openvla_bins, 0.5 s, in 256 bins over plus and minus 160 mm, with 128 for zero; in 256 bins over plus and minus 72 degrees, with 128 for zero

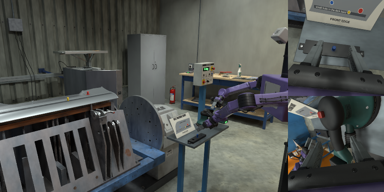R 634 131 1937, -56 76 -32, 49 62 62, 66. L 439 251 1646, -51 54 67, 73 -16 67, 60. Base. Camera 710, 0 -97 -22

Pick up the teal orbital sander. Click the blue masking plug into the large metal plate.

107 157 114 128 127 128 151 115 158 148 128 128 129 82 128 128 128
